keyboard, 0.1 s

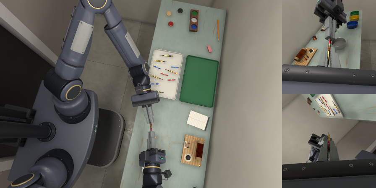R 44 794 7, 1 34 94, -58 76 -27, 3. L 40 802 66, 22 29 -93, -94 33 -11, 6. Camera 982, 0 98 22, 100 0 0

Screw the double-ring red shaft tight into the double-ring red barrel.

R> a1 z15 L> x6
